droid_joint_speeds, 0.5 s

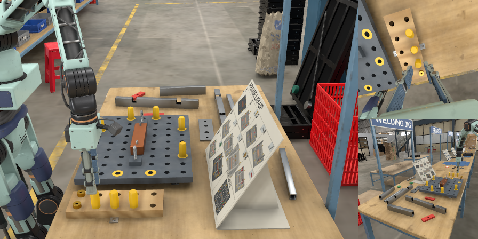R joints 31 52 -26 87 28 47 -68, 400 -423 925, 0 0 -100, 0 -100 0, 37. Torso joints 451. Base. Camera 634 -1331 1523, 0 91 -42, 100 -1 -2

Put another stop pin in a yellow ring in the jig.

[0.01, 0.13, 0.02, -0.03, 0.08, -0.09, -0.03, 0.73, -0.002, 0.000, 0.000, 0.000]
